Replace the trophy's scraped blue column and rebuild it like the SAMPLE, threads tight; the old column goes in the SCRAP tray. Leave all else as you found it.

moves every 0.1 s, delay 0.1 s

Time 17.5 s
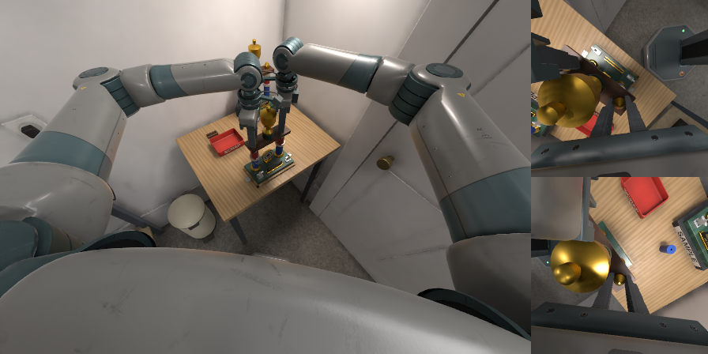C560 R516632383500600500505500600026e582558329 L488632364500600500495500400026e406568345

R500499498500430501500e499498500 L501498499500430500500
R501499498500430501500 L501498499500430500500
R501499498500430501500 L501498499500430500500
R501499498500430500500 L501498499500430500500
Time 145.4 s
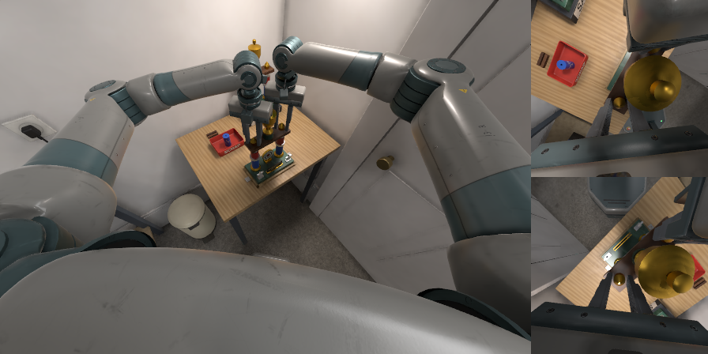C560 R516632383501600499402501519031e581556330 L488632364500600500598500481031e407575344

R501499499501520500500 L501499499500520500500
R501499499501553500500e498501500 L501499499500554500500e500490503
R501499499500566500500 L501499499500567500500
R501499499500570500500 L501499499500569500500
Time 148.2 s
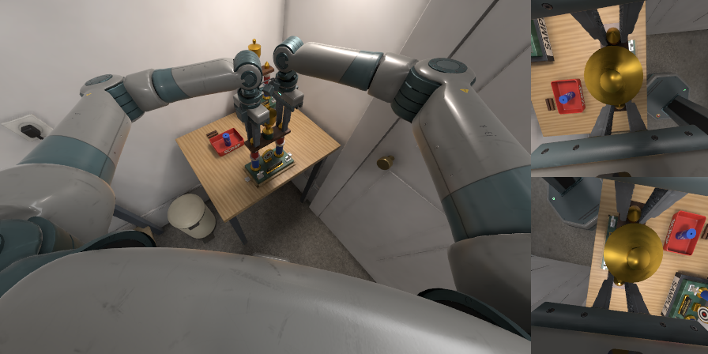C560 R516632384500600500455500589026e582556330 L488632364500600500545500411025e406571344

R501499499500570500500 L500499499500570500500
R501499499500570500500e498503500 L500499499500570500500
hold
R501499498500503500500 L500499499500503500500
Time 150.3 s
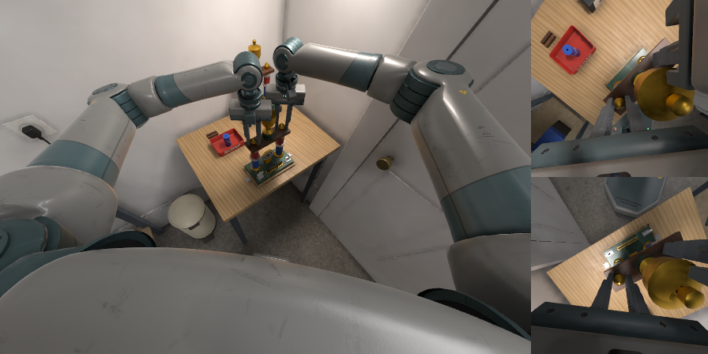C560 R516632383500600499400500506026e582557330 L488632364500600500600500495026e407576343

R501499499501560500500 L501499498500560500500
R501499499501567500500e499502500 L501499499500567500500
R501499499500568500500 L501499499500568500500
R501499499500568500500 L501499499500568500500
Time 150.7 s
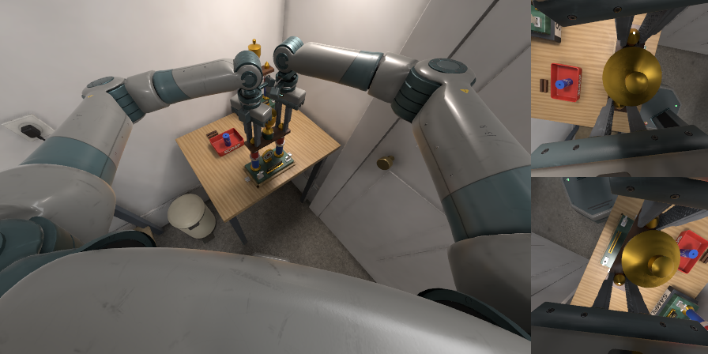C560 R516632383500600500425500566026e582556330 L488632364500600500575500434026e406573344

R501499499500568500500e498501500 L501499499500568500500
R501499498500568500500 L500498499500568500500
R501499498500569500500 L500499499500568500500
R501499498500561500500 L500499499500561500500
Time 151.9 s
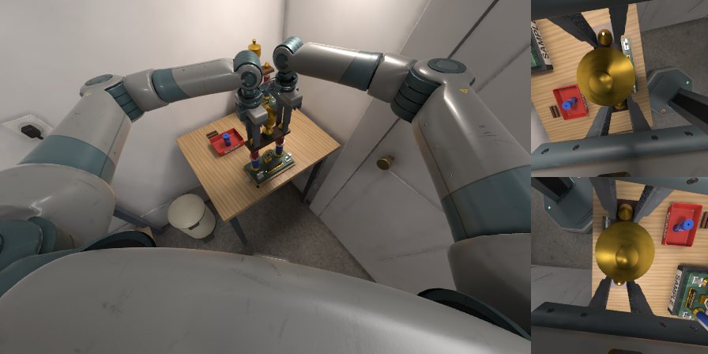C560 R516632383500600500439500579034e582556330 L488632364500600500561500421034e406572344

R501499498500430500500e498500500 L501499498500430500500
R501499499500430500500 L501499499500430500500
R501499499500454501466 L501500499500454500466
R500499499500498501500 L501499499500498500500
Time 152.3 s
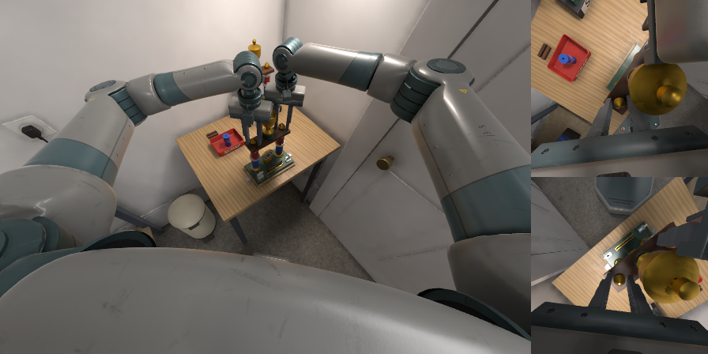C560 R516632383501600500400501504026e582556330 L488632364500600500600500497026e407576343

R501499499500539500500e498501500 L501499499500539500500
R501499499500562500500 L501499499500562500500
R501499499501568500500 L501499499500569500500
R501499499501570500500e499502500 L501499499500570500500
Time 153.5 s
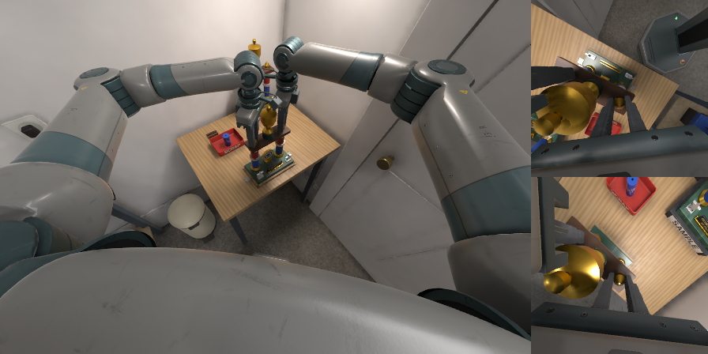C560 R516632384500600500529500596026e582557330 L488632364500600500470500404025e406568345

R500499499500433500500 L501499499500433500500
R500499499500430500500 L501499499500430500500
R500499499500430500500e497499501 L501499498500430500500e503509499
R501499498500430500500 L501499498500430500500
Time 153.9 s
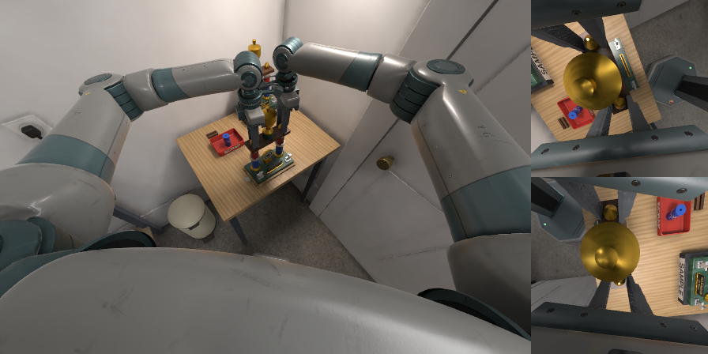C560 R516632383500600499447501585034e581557330 L488632364500600500553500415033e406572344

R501498499501430500500 L501499498500430500500
R501499498500430501500 L501499499500430500500
R501499499500430501500e499500500 L501499499500430500500e503509499
R501499499500454500466 L500499499500454500466
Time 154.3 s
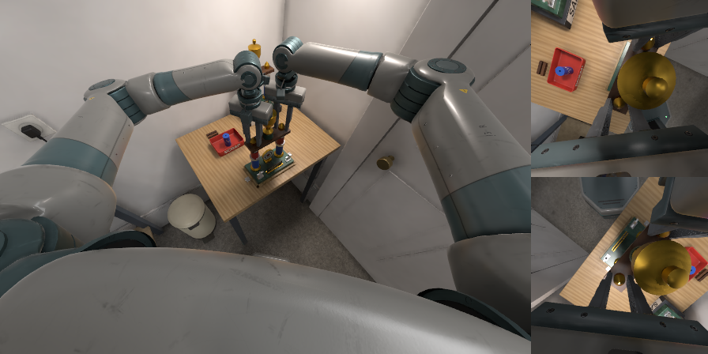C560 R516632383500600499402500519034e582556330 L488632364500600500598500481033e407575344

R501499499500498500500 L501499499500498500500
R501499498500539500500 L501499498500539500500
R500499498500562500500e498502500 L501499498500562500500
R500499498500569500500 L501499498500569500500
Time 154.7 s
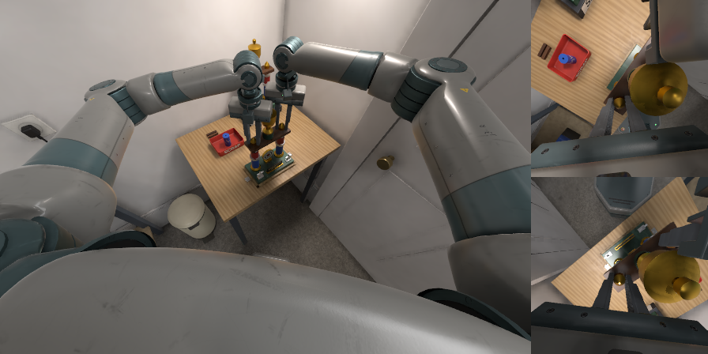C560 R516632383500600500404500528026e582556330 L488632364500600500596500472026e407574344

R500499498500570500500 L501499498500570500500
R500499498500570500500 L500499498500570500500e500490502
R500499498500570500500 L500499499500570500500
R500499498500570500500e497499501 L500499499500570500500
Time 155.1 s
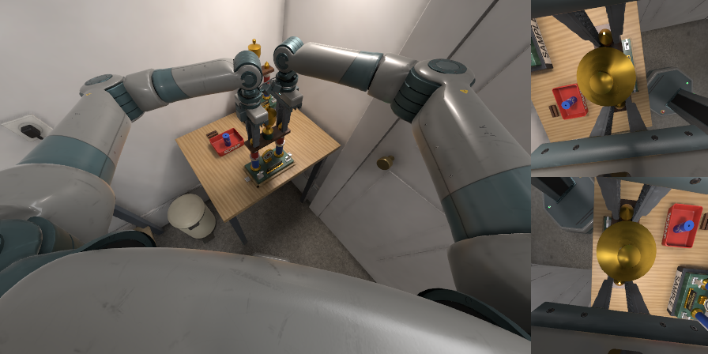C560 R516632383500600500455500589026e582556330 L488632364500600500545500411026e406572344

R500499498500570499500 L500499499500570500500
R500499498500563499500 L500499499500563500500
R500499498500524500500 L500499499500525500500
R500499498500480500510 L500499499500480500510e501500500
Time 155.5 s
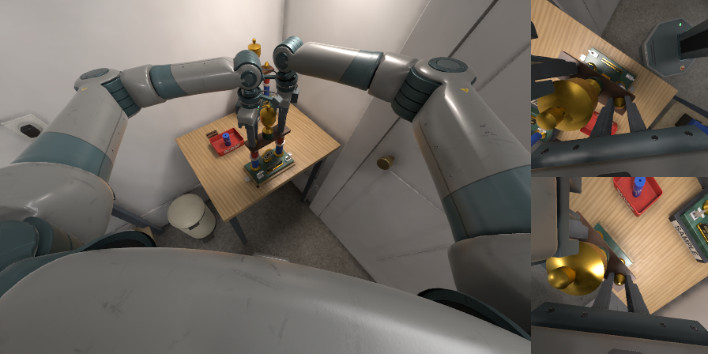C560 R516632384500600500530500595026e582556330 L488631364500600500470500405026e406568345

R500499498500447500508 L500499499500446500508
R501499499500434500500 L500499499500433500500
R501499499500431500500e498500500 L501499499500431500500
R501499499500430500500 L501499499500430500500
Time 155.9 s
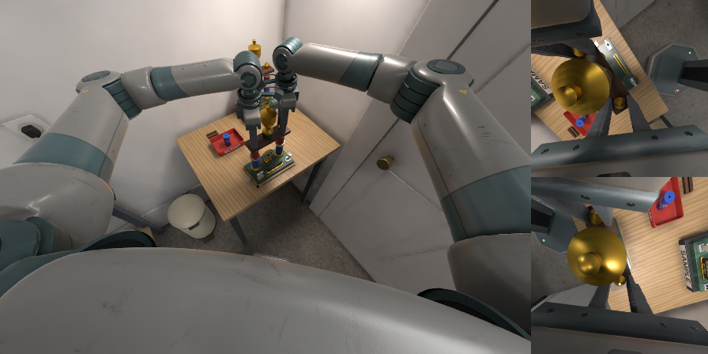C560 R516632383500600500476500597034e582557330 L488632364500600500525500403034e406570345

R501498499500430500500 L502499499500430500500
R501499499500429500500e498500500 L501500498500430500500
R501499499500430501500 L501499498500430500500
R501499499500430501500 L501499498500430500500e503508499
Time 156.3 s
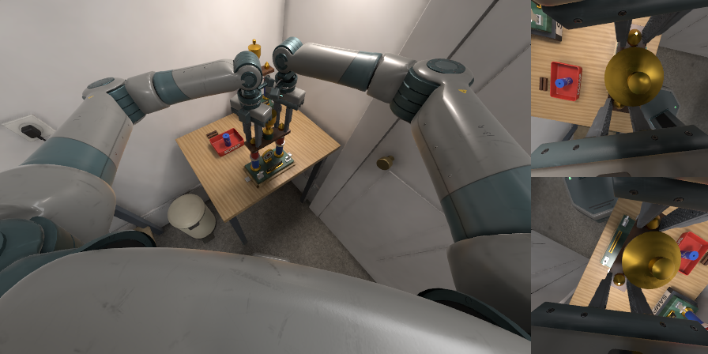C560 R516632384500600500408501539034e582556330 L488632364500600500592500462034e406574344

R501499498500454501466 L500499498500454500466
R501499498500497500500 L501499499500497500500
R500499498500537500500e498500500 L501499499500538500500
R500499498500560500500 L501499499500560500500
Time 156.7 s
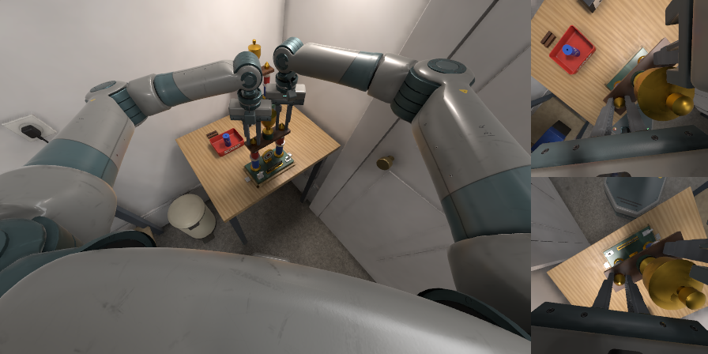C560 R516632384500600500402500518026e582556330 L488632364500600500598500482025e407574344

R500499498500567500500 L501499499500567500500
R500499498500568500500e498502500 L501499499500568500500
R500499498500568500500 L501499499500568500500
R500499498500568500500 L501499499500568500500
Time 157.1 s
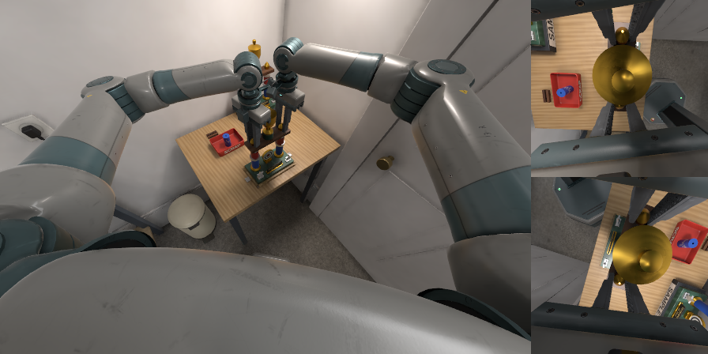C560 R516632384500600500435500576026e582557330 L488632364500600500565500424025e406573344

R500499498500569500500e495502502 L501499499500568500500
R500499498500569499500 L501499499500569500500
R500499498500557499500 L501499499500557500500
R500499498500535500500 L501499499500535500500
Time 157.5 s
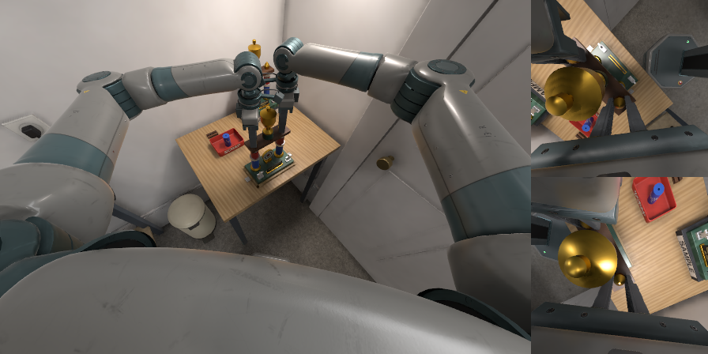C560 R516632384500600500510500599026e582557330 L488632364500600500490500400025e406570345

L501499499500515500500
hold
hold
hold
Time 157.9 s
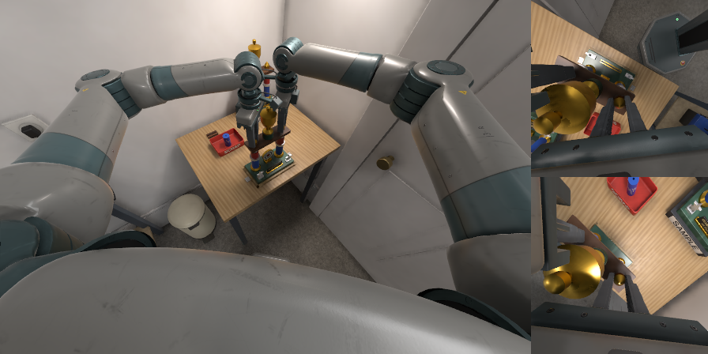C560 R516632383500600500531500595026e582557330 L488632364500600500469500405025e406569345

R500499498500477500500 L501499499500477500500e503500501
R500499498500455500510 L501499499500455500510
R500499498500437500508e498499500 L501499499500437500508
R500499499500432500500 L501499499500432500500
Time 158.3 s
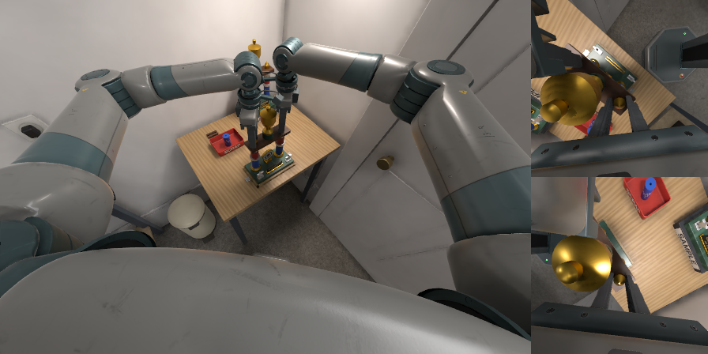C560 R516632383500600500502500600035e582557330 L488632364500600500498500400035e406569345

R501498499500431500500 L500499499500431500500
R501499499500432500500e498501500 L500499499500432500500
R501499499500432500500 L500499498500432500500
R501499499500432501500e498498501 L501499499500432500500
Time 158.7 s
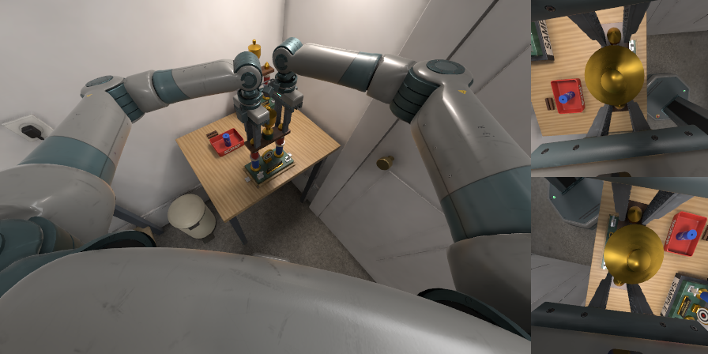C560 R516633383500600500423501563034e582557330 L488632364500600500578500437033e406573344

R501499499500432501500 L501499498500432500500e504507500
R501499499500439500466 L501499498500439500466
R501498499500477500500 L501498499500477500500
R501498499500520500500 L501499499500520500500
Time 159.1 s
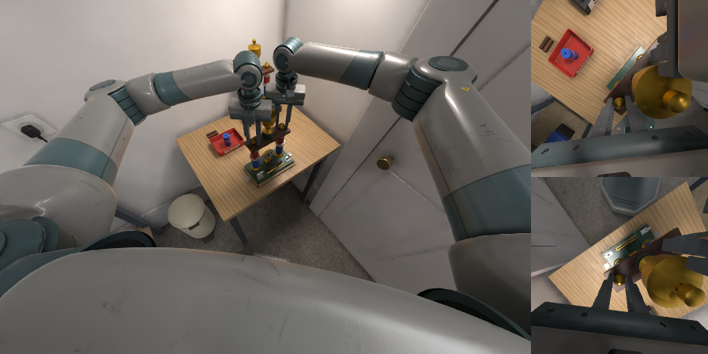C560 R516632383500600500400500501026e582555330 L488632364500600500600500499025e406575344

R501498499500553500500 L501499499500553500500
R501498499500566500500e498503500 L501499499500566500500
R501498499500570500500 L501499499500570500500
R501498499500570500500e497499501 L501499499500570500500
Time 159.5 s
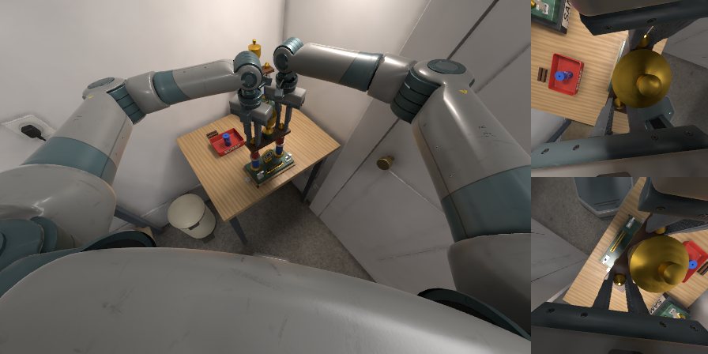C560 R516632383500600500417500555026e582557330 L488632364500600500583500445025e406573344

R501498499500570500500 L501499499500570500500
R501498498500570500500 L501499499500570500500
R501498498500571499500 L500499499500570500500e500490502
R501498498500571499500 L500499499500570500500
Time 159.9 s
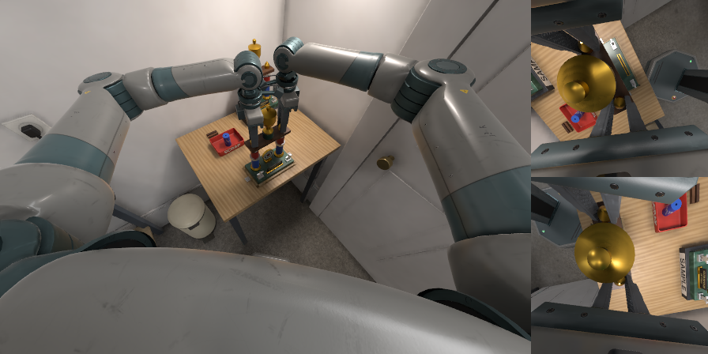C560 R516632384500600500484500599026e582556330 L488632364500600500516500401025e406570344

R501498498500546499500 L500499499500546500500
R501498498500502500500e497498501 L500499499500502500500
R501498498500461500510 L501499499500461500510
R501498498500438500508 L501499499500438500508
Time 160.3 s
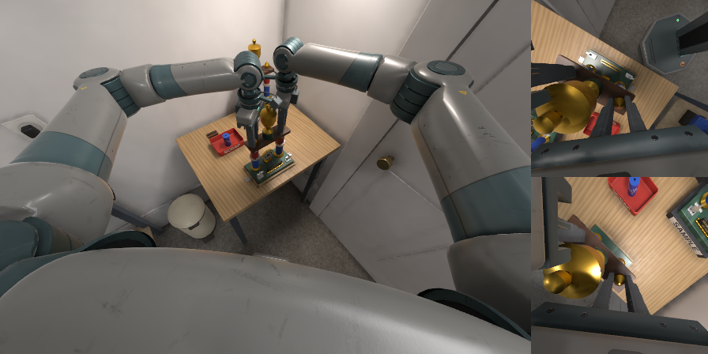C560 R516632383500600500524500597026e582557330 L488632364500600500476500403025e406568345

R501499498500431500500 L501499499500431500500
R501500499500430500500e496500501 L500499499500430500500e503508499
R500500499500430500500 L501499499500430500500
R500499499500430500500 L500499498500430500500
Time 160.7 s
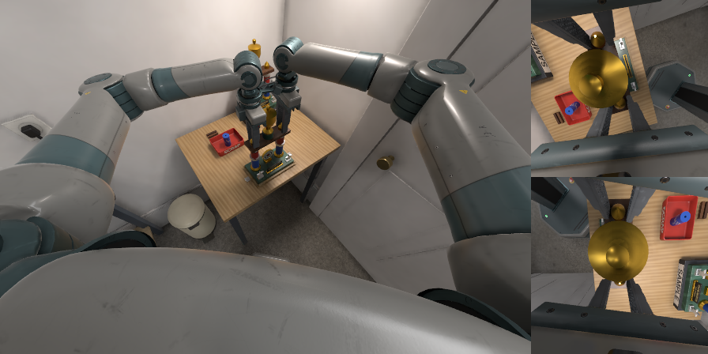C560 R516632384500600500439500579034e582556330 L488632364500600500561500421033e406571344

R500499498500429500500e498499500 L500500498500430500500
R501499498500430500500 L501499499500430500500
R501499498500437500466 L501499499500437500466e503508499
R501499499500476501500 L501499499500475500500
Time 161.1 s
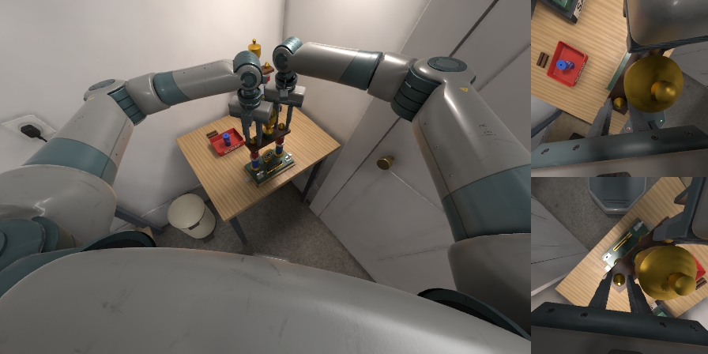C560 R516632383501600499401501510026e582555330 L488632364500600500599500490025e407575344

R501498499500519501500 L501499498500520500500
R501498499501553501500e500503500 L501499498500553500500
R501499499501566500500 L501499498500567500500
R501498499501570500500e499501500 L501499498500570500500
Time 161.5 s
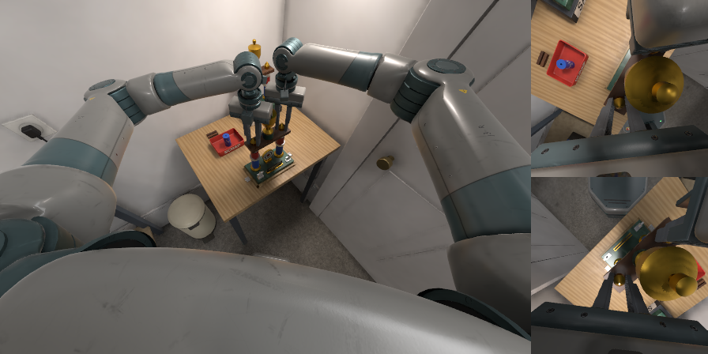C560 R516633383500600500407500537026e582556330 L488632364500600500593500463025e407574344

R501498499500570500500 L501499498500570500500
R501498499500570500500 L500499499500570500500
R501498499500570500500e498501500 L500499499500570500500e500490502
R501498499500571500500 L500499499500570500500
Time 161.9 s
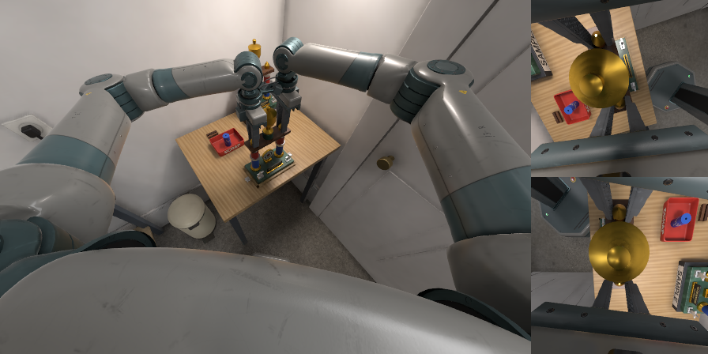C560 R516632383500600500474500596026e582557330 L488632364500600500526500403025e406570344

R501499499500571500500 L500499499500570500500
R501499498500546500500 L500499499500546500500
R501498498500502500500e497499501 L500499499500502500500
R501498498500461500510e497497501 L500499499500461500510
